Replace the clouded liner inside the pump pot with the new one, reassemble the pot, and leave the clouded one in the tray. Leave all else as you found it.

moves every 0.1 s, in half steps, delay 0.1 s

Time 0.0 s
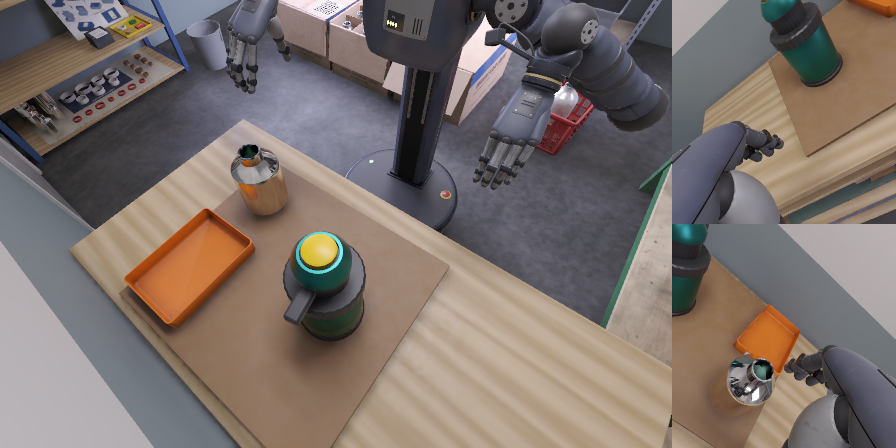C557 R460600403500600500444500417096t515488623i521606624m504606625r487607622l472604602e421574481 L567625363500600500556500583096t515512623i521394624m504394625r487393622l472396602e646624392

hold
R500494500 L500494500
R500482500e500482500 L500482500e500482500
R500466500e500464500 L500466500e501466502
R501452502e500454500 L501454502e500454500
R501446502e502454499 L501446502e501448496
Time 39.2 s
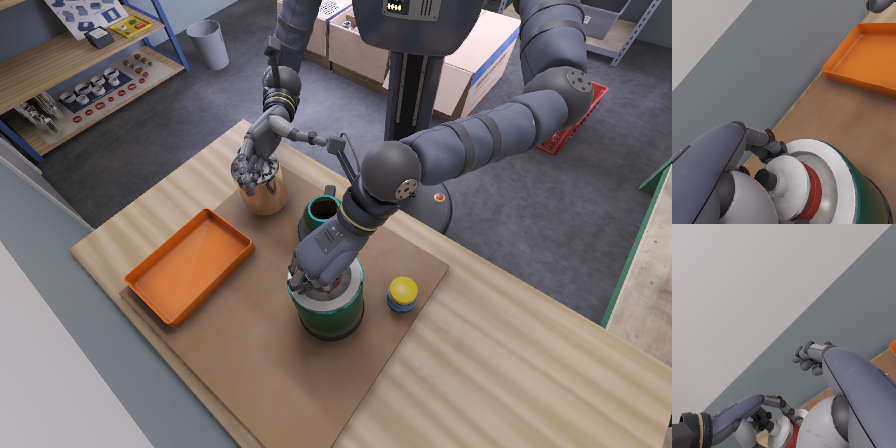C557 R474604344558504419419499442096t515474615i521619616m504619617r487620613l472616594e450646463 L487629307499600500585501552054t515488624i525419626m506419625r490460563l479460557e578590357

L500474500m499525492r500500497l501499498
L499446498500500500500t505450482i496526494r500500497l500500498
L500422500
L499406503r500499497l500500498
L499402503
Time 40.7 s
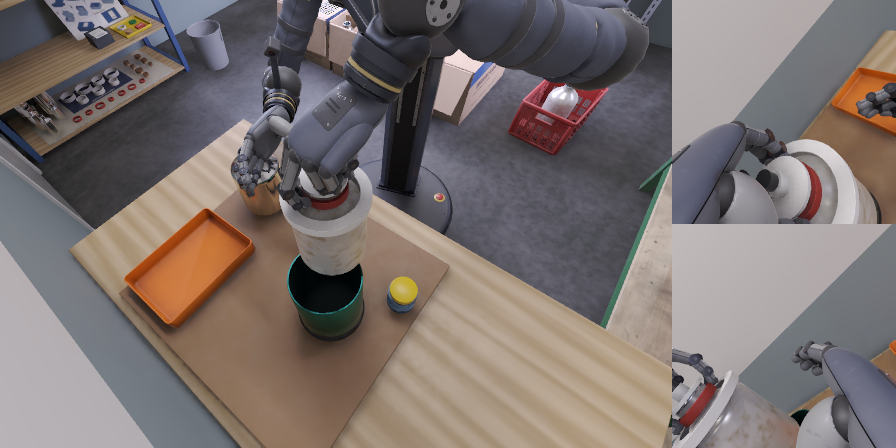C557 R474604344558504419419499442096t515474615i521619616m504619617r487620613l472616594e449647463 L491586319500600500585501552054t515488625i524419626m505419625r490457556l478459551e581569355

hold
hold
hold
hold
L501496502
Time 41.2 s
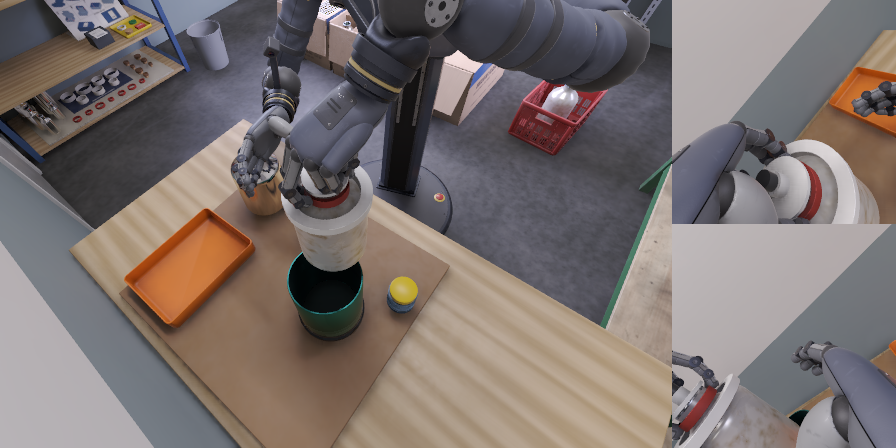C557 R473604344558504419419499442096t515474615i521619616m504619617r487620613l472616594e449647463 L491586319500600500585500552054t515488625i524419626m505419625r490457556l478459551e582569355

L501494502
hold
hold
hold
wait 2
R512492485503500498500
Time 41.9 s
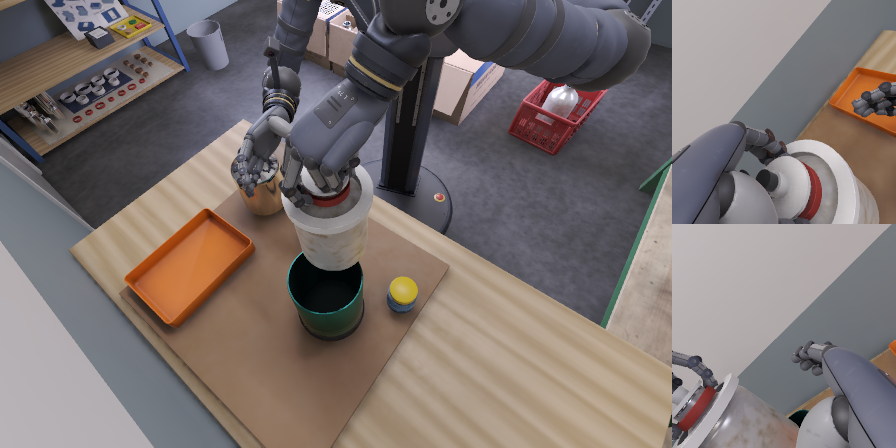C557 R473604344558504419419500442096t515474615i521619616m504619617r487620613l472616594e449647463 L491586319500600500585500552054t515488625i524419626m505419625r490457556l478459551e582569355

R523486469505500497500t500501500r500498501l499500500
R534486453505500497500t500505502i500498501m500498500e524494440 L500498500
R539492445t500501501i501500500m500499500r500499501e532492438
R541496444t500506503i500497502m500498501l500501499e538494441
R540500447t500512505i500493503m500496502e527490445
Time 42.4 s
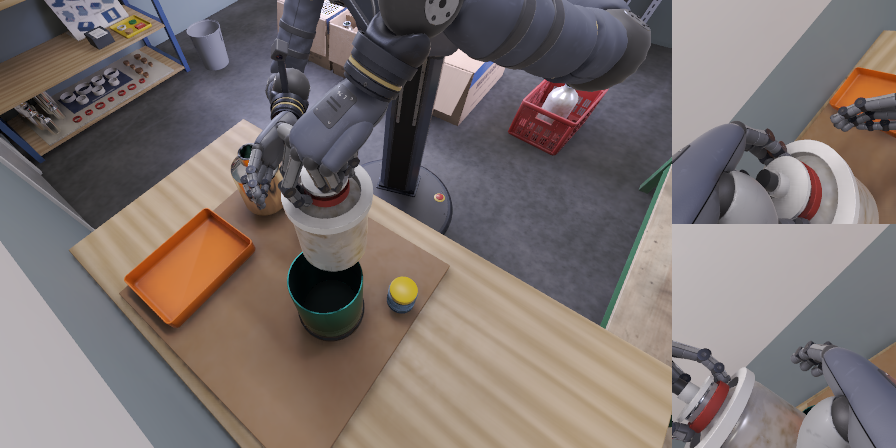C557 R479602336558505419419503442096t515477616i521618616m504618617r487619614l472614595e454646451 L491586319500600500585500552054t515488625i524419626m505419625r490457556l478459551e582569355

R536500452t500517506i499491504m500495502e508482453
R529500460t500496499i500498502m500498502r500496503l500496503e498480459
R521500470t500499502i500494505m500492506r500488507l500489508e497484469
R515500479t500488496i500493505m500491506r500487507l500488508e500488477
R510500489t500493496i500487504m500489504r500487504l500488507e500492488
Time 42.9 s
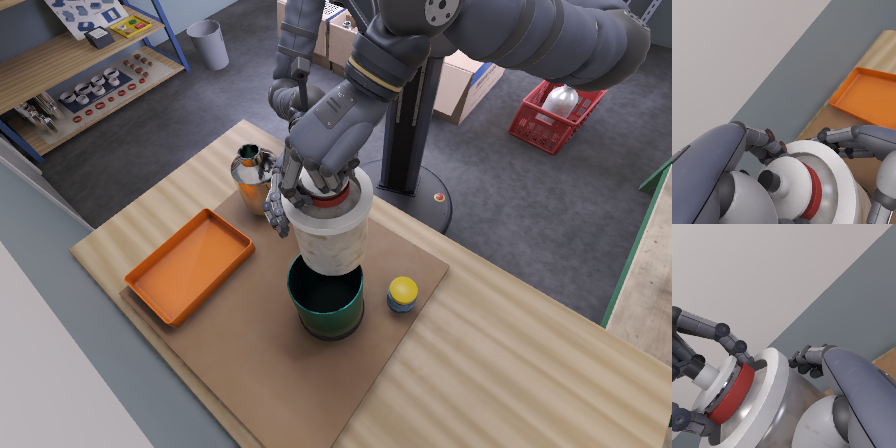C557 R489602322558505419419503442096t515483620i521612621m504613621r487614618l472608600e457642439 L491586319500600500585500552054t515488625i524419626m505419625r490457556l478459551e582569355

Ri500498501m500488502r500488501
R502498503500500500500t500501500i501500500m500501500r500497500l500501500
Rt500524507i500493502m500498500r500498501
R501498502t501542508i500480505m500494501r500501500 Lt503450483i497527494m501525493r500499500
Rt502553503i499473504m500487501r501493501
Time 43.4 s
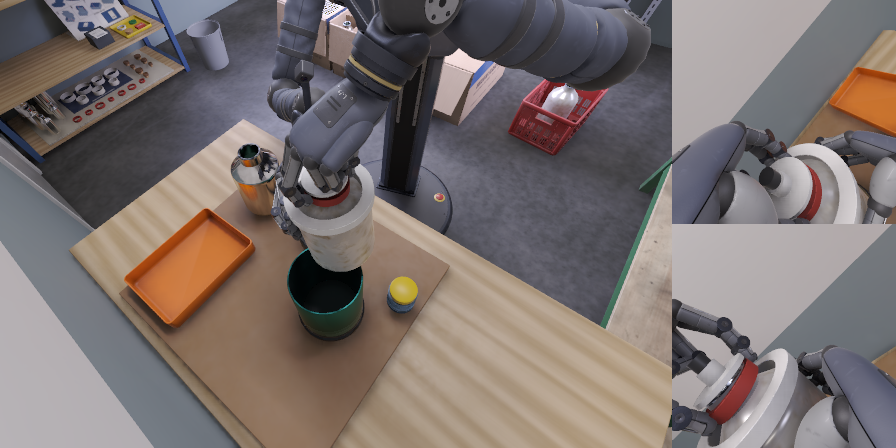C557 R490602321558505419418503442096t515481619i521605624m504604625r487602622l472599605e457641438 L491586319500600500585500552054t515488625i524419626m505420625r490457556l478459551e582569355

Ri499470505m500485501r501490502
Rt503551501i499468505m500483501r500488502l499500500 L500496504
Rr500489502 L500488504
Rm500483501 L501478502
L501470502t506451483m500526492
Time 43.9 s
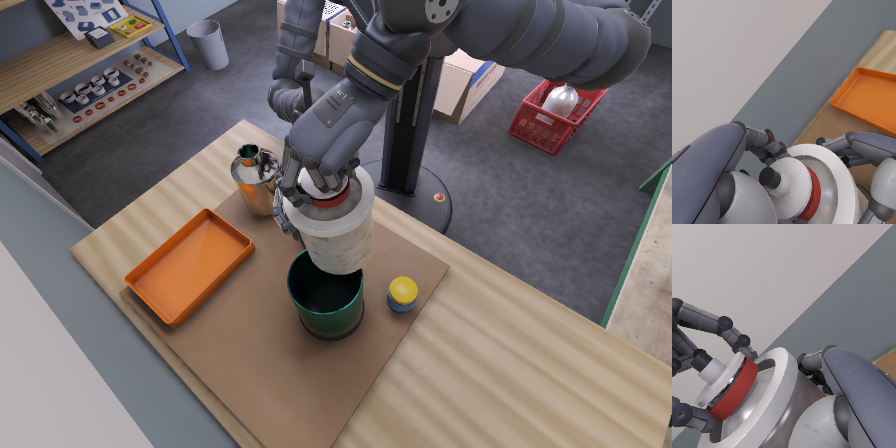C557 R490602321558505419418503442096t515485622i521605624m504604626r487602622l472598606e458641438 L491585319500600500585500552054t513488624i524419626m506419626r490457556l478459551e581569355

L499464503
Rt499550501l500502499 L499462503
L499458503e495472503
L500456500e498468504
Rt494549501i498468505r500491501 L502456499e493476504
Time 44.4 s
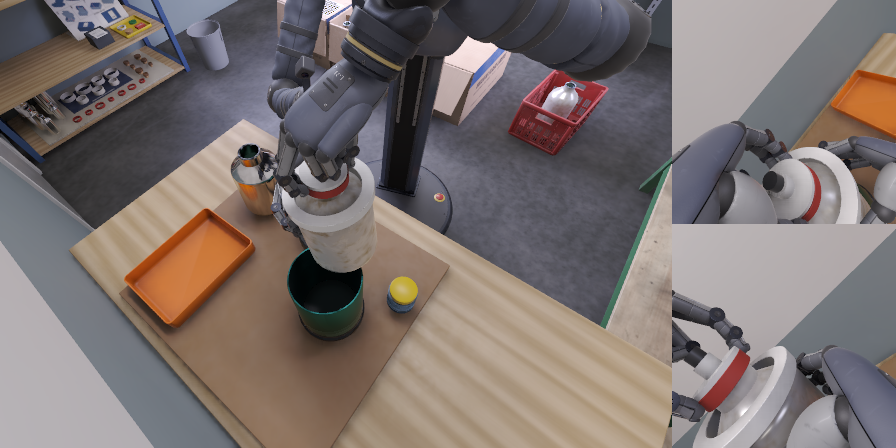C557 R490600321558504419419502442096t520485622i522606624m505604626r488602622l472598605e457641437 L491580319501600500585499552054t513488624i524419626m506418626r490457556l478459551e580565356

L501474502t507451483e495488503
hold
hold
hold
hold
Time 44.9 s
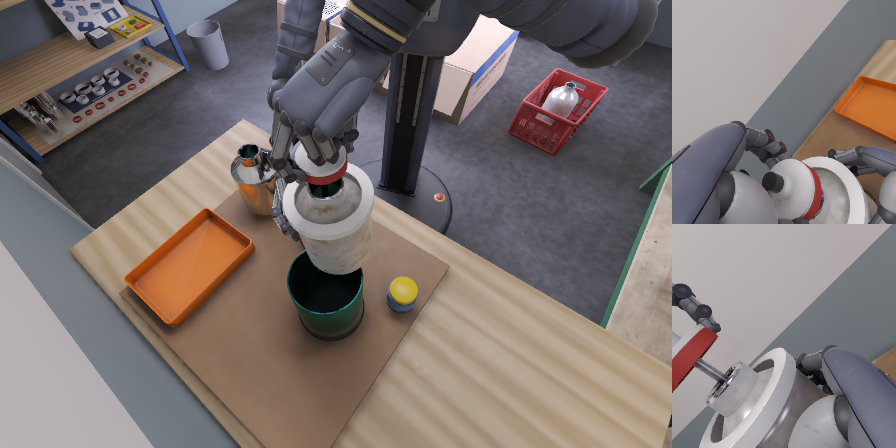C557 R490602321558506419418503442096t515486622i520606624m503605626r487603621l472599605e457641438 L491574319500600500585500552054t514488625i524419626m506419626r490457556l478459551e579561356

Rt499547502i500467505m501482501r501488502 L500472500
L497444499
R499498503500500500500 L496420500
R499498503 L494408501
L493400500
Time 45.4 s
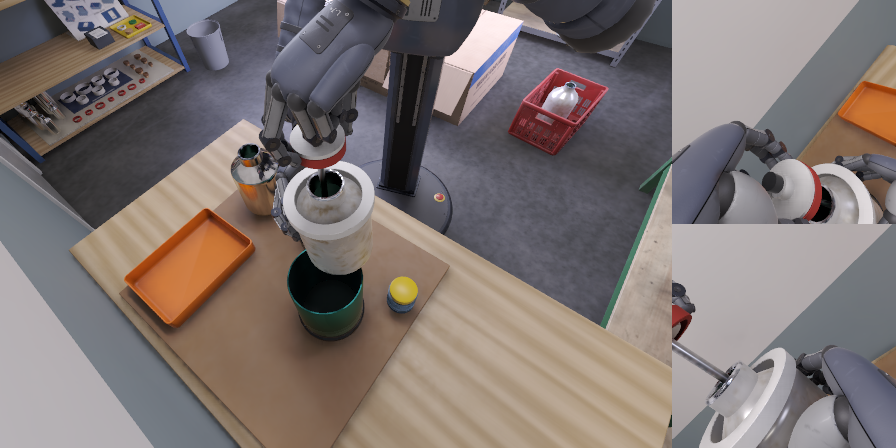C557 R490602321558506419418503442096t515486622i521606624m504605626r487603621l472599605e457641438 L491564318500600500585500552054t515488625i524419626m506419626r490457556l478459551e575555358

R497498502 L498406497
R475498506500502500500 L524430485
R450498510501504502500t499546502i500466505 L554460473
R424496514499504503500 L575498462500498500500
R408496515499506503500e437484535 L579530460500496500500e572528472
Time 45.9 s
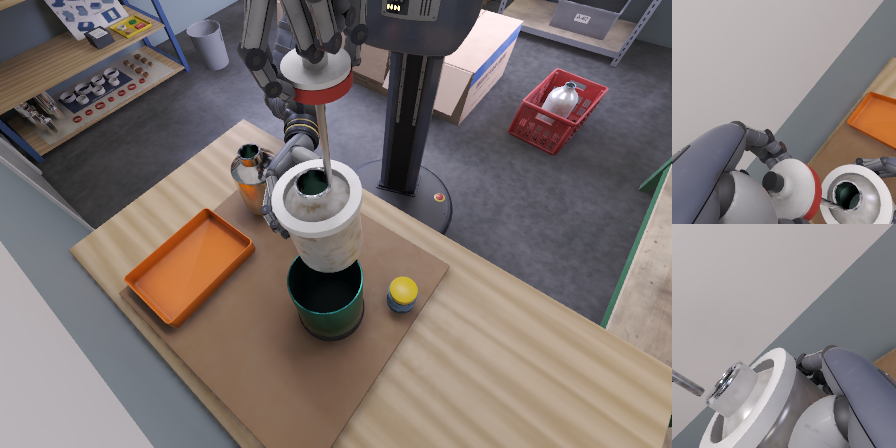C557 R484602322557506418418503444096t515486622i521606624m504605626r487603621l472599605e454641440 L495544315500600500585500552054t515488625i524419626m506419626r490457556l478459551e568541364

R397498517499506503500e430478539 L568560465500494500500
R392496520498506504500e434476541 L552576474500492500500
R391502521498506504500t499545502e440478544 L546586479500490500500
R393508522498506501500e446476546 L544584480500490500500
R398520521498506501500e454478547 L543582482502490499500
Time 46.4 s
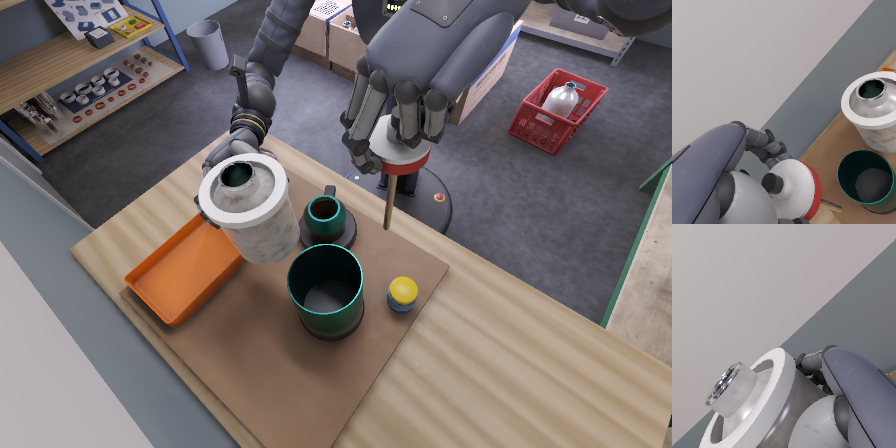C557 R456602326552507415415500448096t514486622i521605624m504605626r487603621l472599605e437635450 L512560306500600500582500557054t515488625i524419626m506419626r490457556l478459551e588554357

R401530519499506503500e463480547 L539574483502490499500
R405544517499506503500t499544502e470484542 L531560485500492500500
R407550518498506501500 L522542491500496500500
R415562518 L512522497500498500500
R418566516501504502500
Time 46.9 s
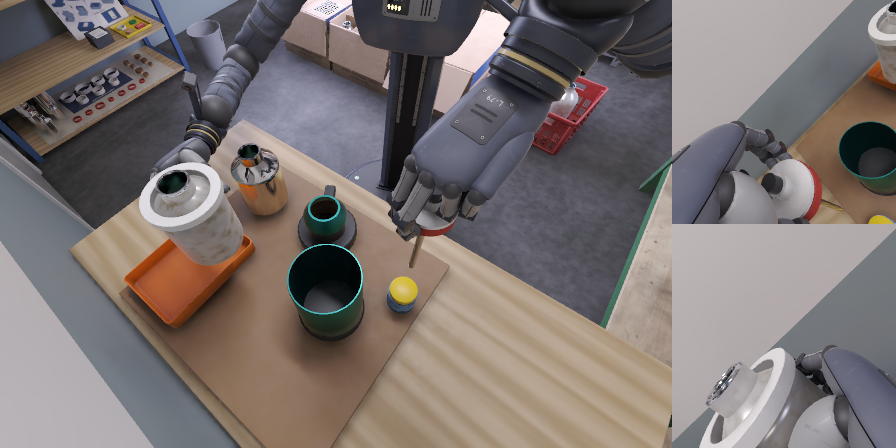C557 R430612331548507412412498452096t514486622i521605624m504605626r487603621l472599605e427630462 L521578302500600500577500563054t515488625i524419626m506419626r490457556l478459551e599566355

R422570515501504502500
R427568515498504501500
R439558512
R456544509501502502500 Lt506450483
R475520506t500544502i499465504r501487502
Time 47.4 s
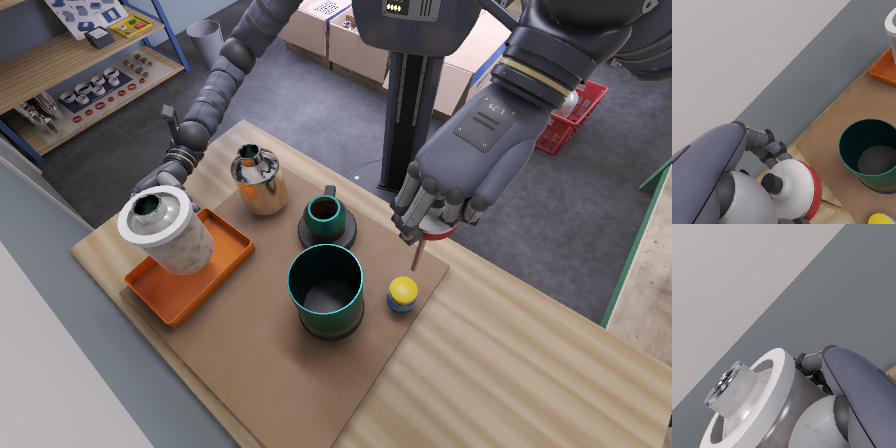C557 R409630335545507411411497454096t514486622i521605624m504605626r487603621l472599605e425628467 L521579302500600500577500564054t515488625i524419626m506419626r490457556l478459551e600566355

R492504503500502500500
hold
hold
hold
hold
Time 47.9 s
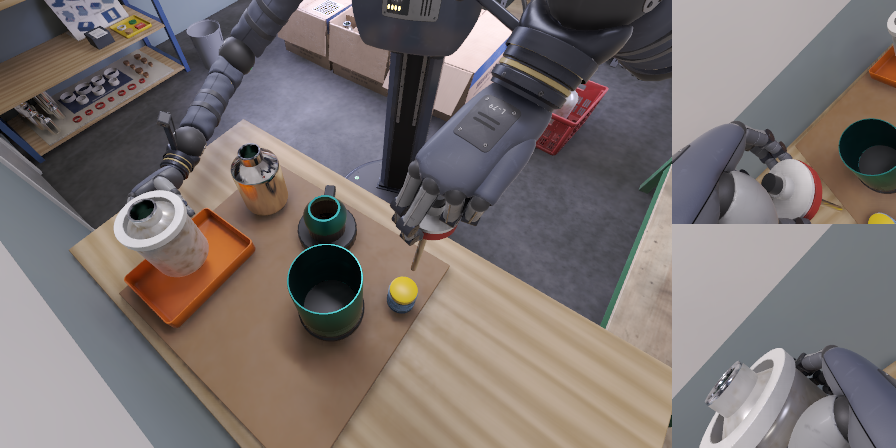C557 R406633335544508411411497455096t515486622i520605624m504605626r487603621l472599605e424628466 L522579302500600500577500564054t516488625i524419626m506419626r490457556l478459551e600566355

R502522499
R502546499
R503554501499500498500
R503546501
R503534501
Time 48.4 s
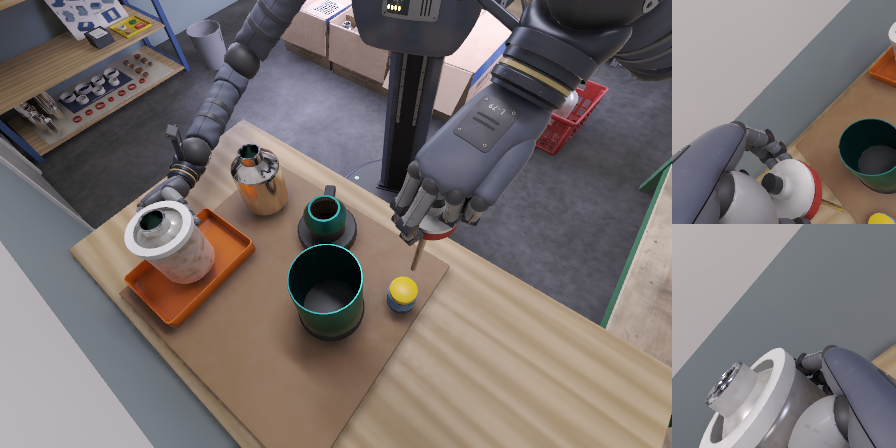C557 R406642335544507411411497455096t515486622i520605624m504605626r487603621l472599605e427631465 L521579302500600500577500564054t516488625i524419626m506419626r490457556l478459551e600566355

R500522500t500534504i500474505m500486501r500490502
R500512500t500511503i500491503m500495501r500497501l500501500
Rt499499500i500501500m500501500r500501500
R501504502t499498499i499501499m500502499r500502500l500502499
R501498502t499498498i499503498m500504498r500504500l500503499
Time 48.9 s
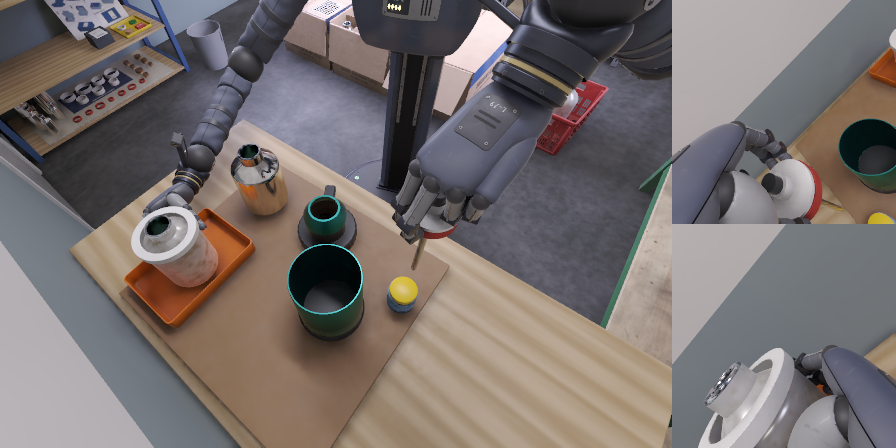C557 R406646335544507411411497455096t516482621i521607624m504606626r487604622l472599605e430633463 L522579302500600500577500564054t516488625i524419626m506419626r490457556l478459551e600566355

R500486507505500504500t499498498i500504498m500504498r500504499l500503498
R496468512509500506500t499492495i500512492m500512492r500513493l501512492
R492444521515502512500t501485490i500518487m500519486r500522485l498521484 Lt504450482
R492426529521504518500t500484488i500515488r501518487l497522480
R492414533524502520500t500490491i501511491m500512491e435420543
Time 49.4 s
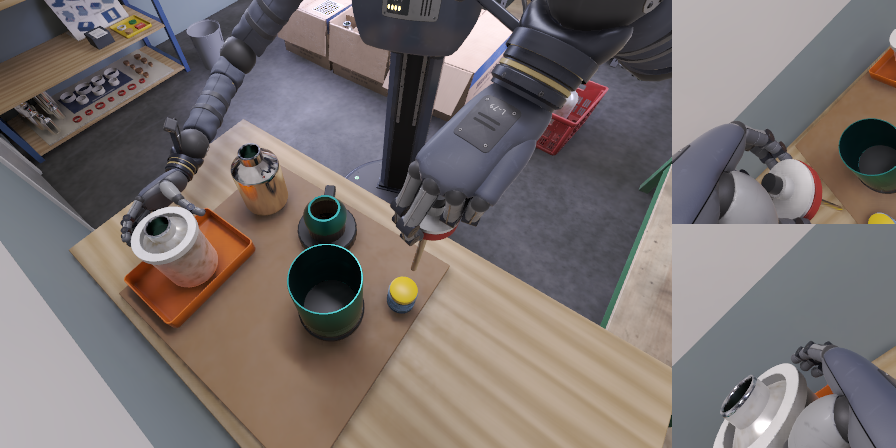C557 R405638339542518411410495456096t515470613i520622613m504622614r487623611l472615594e425629468 L522579302500600500577500564054t516488625i524419626m506419626r490457556l478459551e600566355

R496414531525500522500t499496496r500505495e430398535
R497430521526498524500t497500499
R501452509529494524500t500500499
R501474497529490524500
R503488489528486522500
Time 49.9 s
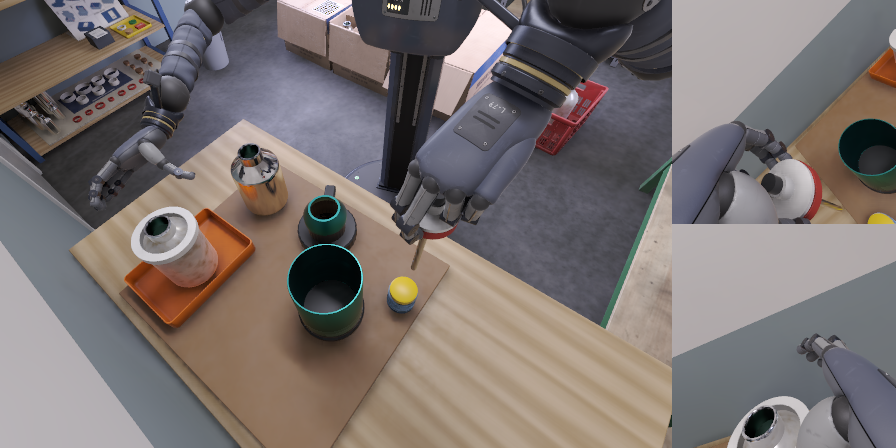C557 R404621344537548420413487452096t514464606i521629607m504630608r487630604l470623586e409605475 L522579302500600500577500564054t516488625i524419626m506419626r490457556l478459551e600566355

R505494485527486521500
R506494482525486522500
R508494483525484522500
R508494483528484522500
R507496481528486522500
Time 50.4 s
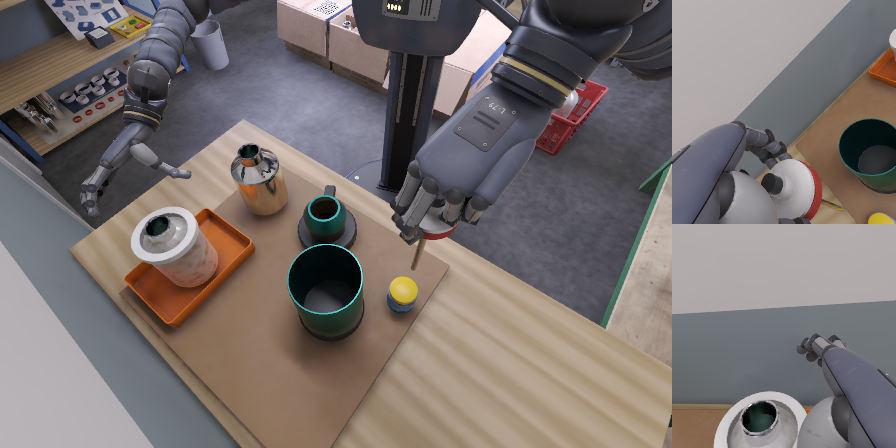C557 R405621341534573440424484438096t515464606i521629607m504630608r487631604l470623586e406593467 L522579302500600500577500564054t516488625i524419626m506419626r490457556l478459551e600566355

R509496480525486522500 Lt503451483i498527494
R507496481525486522500
R507496481526486524500
R508496483528486522500
R510496482527486521500
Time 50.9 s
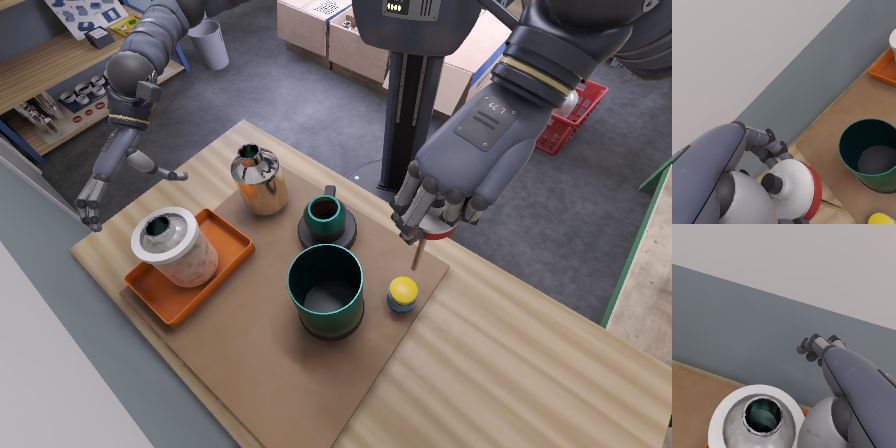C557 R407621337523591465436487424096t515464606i521629607m504630608r487631604l470623586e407589454 L522579302500600500577500564054t514488624i525419626m506419626r490457556l478459551e600566355

R510498482525486522500
R507498481525486522500
R507498481525486522500
R508498483524488520500
R509498487519490516500
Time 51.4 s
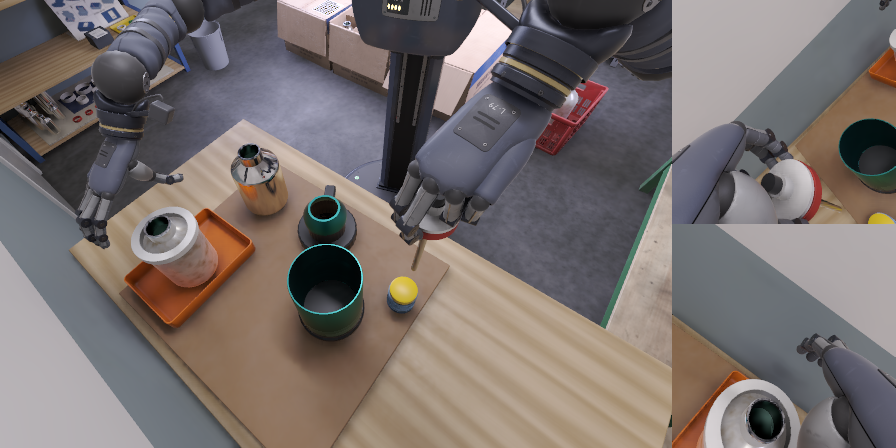C557 R408620333507599491449496414096t515464606i521629607m504630608r487631604l470623586e412585440 L522579302500600500577500564054t514488624i525419626m506419626r490457556l478459551e600566355

R505498490515492512500
R502500496507496507500 Lt506451483
hold
R498500501500500500500
hold
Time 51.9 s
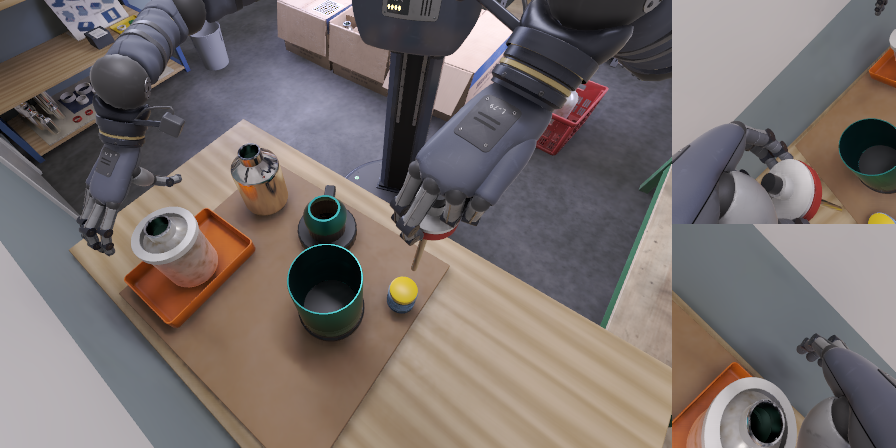C557 R409620331500600500453500412096t515464606i521629607m504630608r487631604l470623586e415582433 L522579302500600500577500564054t515488625i525419626m506419626r490457556l478459551e600566355

R500498500
R503500501t500504504i500497503m500496503r500497504l500500501
R502516503t500503502i500499501m500499501
R502536503t500503502i500498502m500497502r500497502
R502550503t500502501i500498501r500499501e498514508
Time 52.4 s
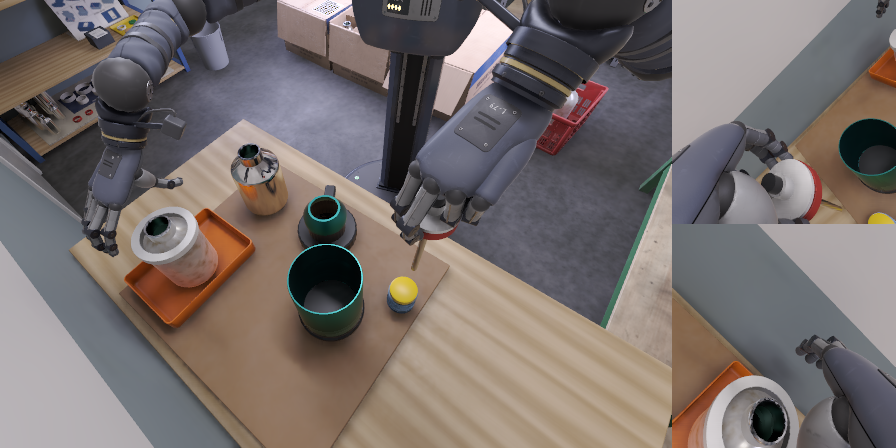C557 R409623332500600500453500412096t515466608i521628609m504628610r487628608l470622587e415583433 L522579302500600500577500564054t515488625i525419626m506419626r490457556l478459551e600566355

R504554502t500506504i500496502m500497501
R502548503t500498499i500499500m501500500
R501540502t500502502i500498502m500499501
R500530500t500498499i500501500m500500501
R501524502t500502501r500495504l501497504
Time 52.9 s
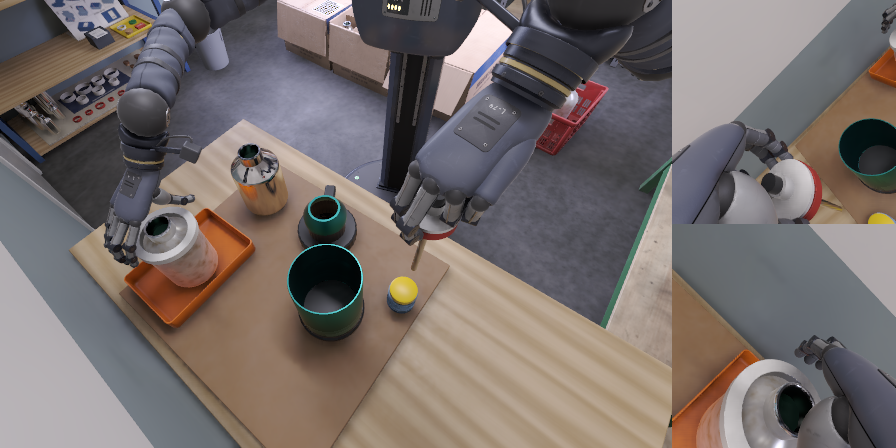C557 R410635332500600500453500412096t515469610i521625611m504626611r487628608l470622587e415588435 L522579302500600500577500564054t515488625i525419626m506419626r490457556l478459551e600566355

R503512501t500500501i500498502m500498503r500495503l501499501
R502502499t500507506i500490508m500489508r500488508l501492508
Rt500509507i500489509m500488509r500487509l501490509
R498498501t500509506i500488508m500487508r500488508l501490509
Rt500506504i500495504m500488507r500488505l501489508
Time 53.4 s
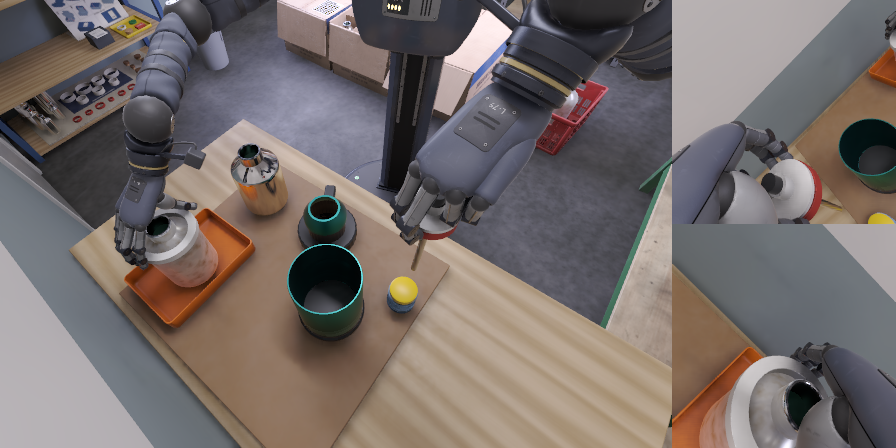C557 R410637332500600500453500412096t515476616i521617618m504617620r487614618l472613596e416589434 L522579302500600500577500564054t515488625i525419626m506419626r490457556l478459551e600566355

R499502503t500501501i500496501m500499499r500499500l500496503 Lt506450483
Rt499503500i500494501m500500498r501500500
Rt499510503i500492502m500500498
Rm500498500r500498501
R500496500t500511504i499490505m500493503r500497501l500497502
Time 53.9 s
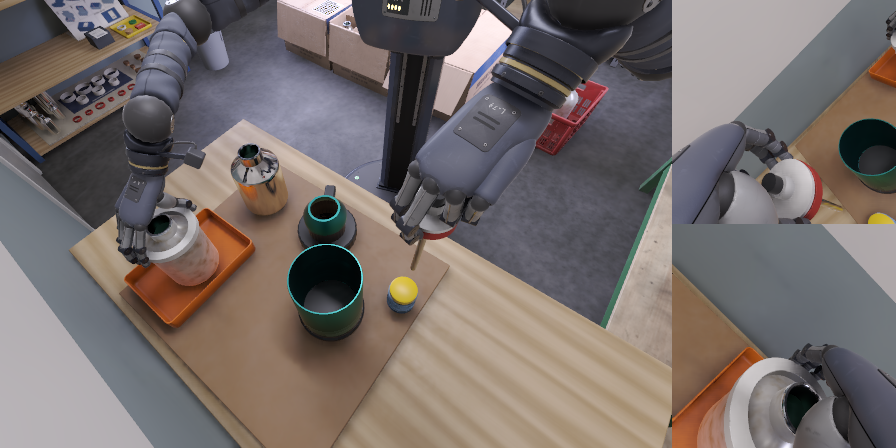C557 R410638332500600500453500412096t515479618i521614619m504615620r488612619l472607601e416589435 L522579302500600500577500564054t516488625i525419626m506419626r490457556l478459551e600566355

R500478500i499488505m500492503r500496501
R501456502t498509502
R505436508497496499500
R515432521500492500500
R535454544500482500500
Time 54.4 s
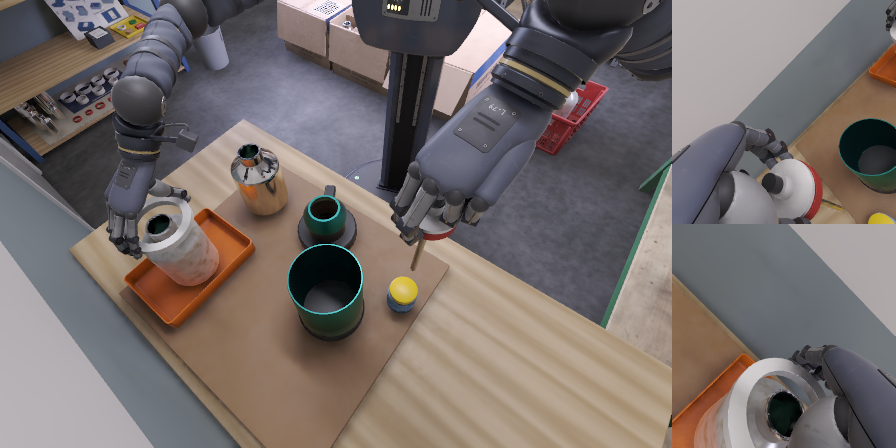C557 R411628333500600499454499411096t516481619i521614620m504614621r487611619l472604602e414586436 L522579302500600500577500564054t516488625i525419626m506419626r490457556l478459551e600566355

R551484567500472500500t497508503m501493502e468490562
R558502577502466499500
R559504579502466499500
R560504578502466499500
R562504577500466500500 L502500499
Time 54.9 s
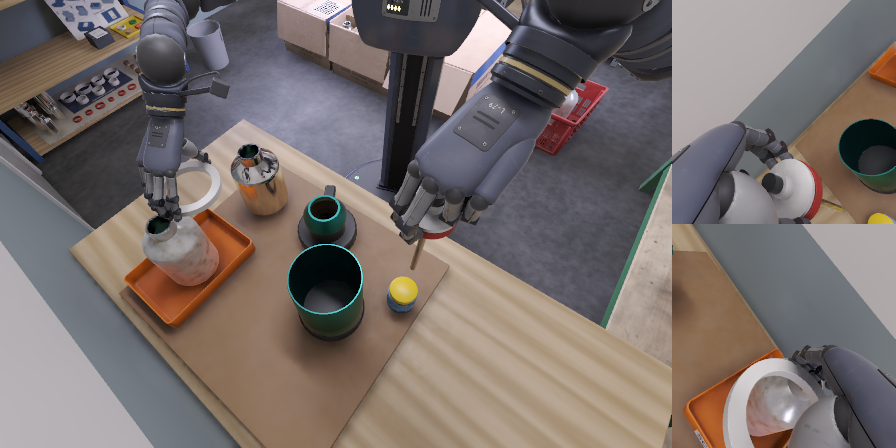C557 R424624352500600500480499402096t515479619i521614620m504614622r487611619l472604602e407584451 L521579302500600500577500564054t516488625i525419626m506419626r490457556l478459551e600566355

R562504577500466500500
R560504578502466499500t497509502i499489504m501494501r501496501
R557504575502466499500
R552502569502470499500
R544502555502476499500e496486538
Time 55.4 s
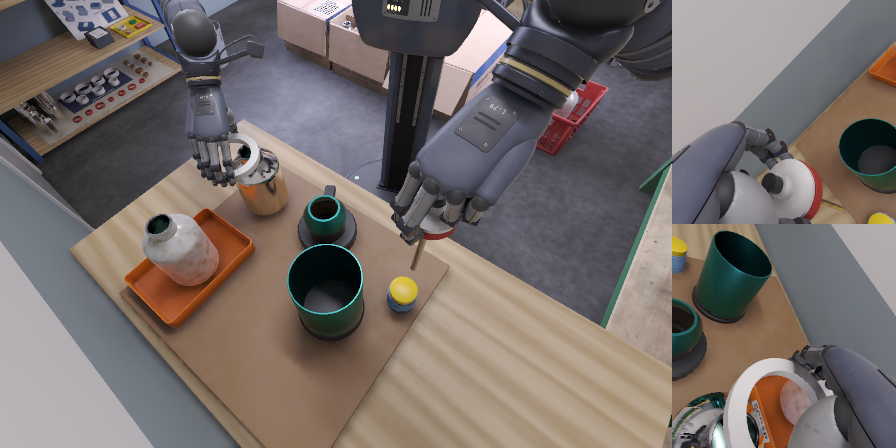C557 R440625372499600499511500401096t515480619i521614620m504614622r488611619l472604602e404583468 L522579302500600500577500564054t516488625i525419626m506419626r490457556l478459551e600566355

R533502541501482497500
R518500522501490497500
R507502507502496499500
hold
Rt496507502r501495502
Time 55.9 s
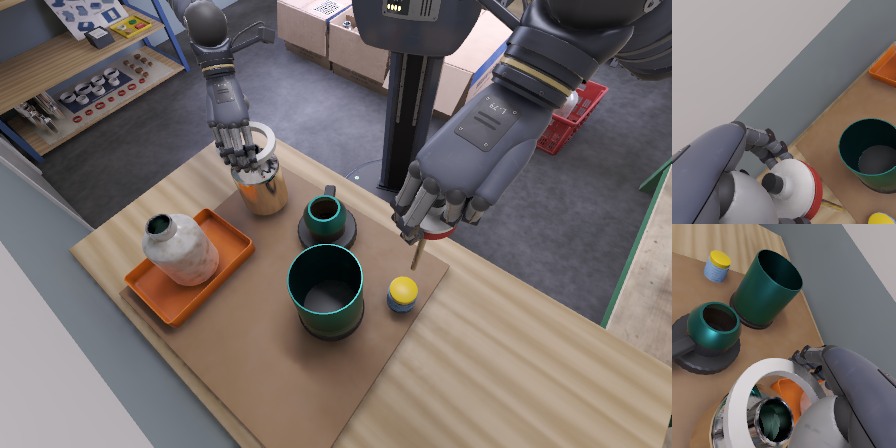C557 R446626379500600500522500402096t515480619i521614620m504614621r488611619l472604602e403581474 L522579302500600500577500564054t516488625i525419626m506419626r490457556l478459551e600566355

hold
hold
R498522501498500497500r500494502
R498546501497500495500
R498552501499500494500
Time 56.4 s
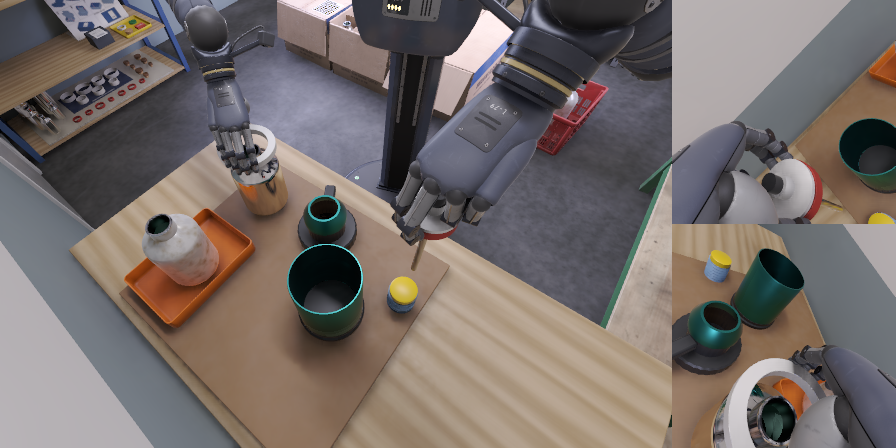C557 R446629379502600499522499402096t514480619i521614620m504614622r488611620l472604602e403582474 L522579302500600500577500564054t516488625i525419626m506419626r490457556l478459551e600566355

R500544500
R500532500499500498500t498507502r501493502
R500522500t497507502i499492503m501495501r501495502
R500512500t498502501i500497501m500499500r500498501
Rt500499499i500501499m500501499r500501499l500501500
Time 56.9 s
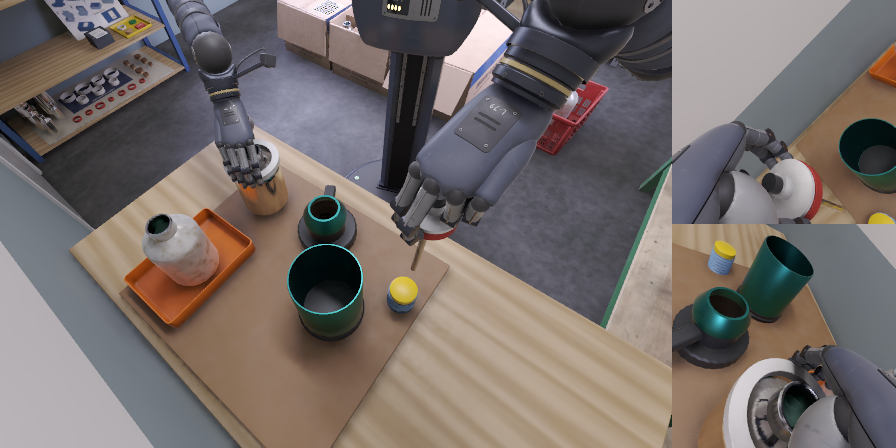C557 R446638379504600499522498402096t514479619i521614620m504614622r488611620l472604602e404585476 L522579302500600500577500564054t516488625i525419626m506419626r490457556l478459551e600566355

Rt500498499i500502499m500502499r500502498l500502499
R500496500t500497498i500503498m500503498r500503498l500504497
R502482499t505496497i500504497m500504497r500504497
R502468499500500504500t501491493i500510491m500511491r500511492l499514489
R503462501501500506500t498492494i500509493
